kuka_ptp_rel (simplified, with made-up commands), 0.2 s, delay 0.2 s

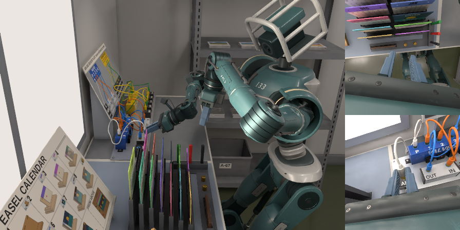R joints 70 37 -92 115 10 -83 -87, 544 -126 127, 86 -9 -50, -10 -100 0, 14. L joints 117 53 -82 128 113 -97 -121, 333 167 318, 17 -6 -98, -34 -94 0, 32. Torso joints 381. Base. Camera 472 1217 807, -3 -91 -41, -100 2 2

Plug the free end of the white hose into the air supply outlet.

R: PTP_REL {A1 -1.22, A2 -1.78, A3 -0.71, A4 -6.22, A5 -3.11, A6 3.89, A7 1.85}
R: GRIP(6.7)
L: PTP_REL {A1 -0.01, A2 0.08, A3 0.00, A4 0.03, A5 -0.01, A6 0.01, A7 -0.05}
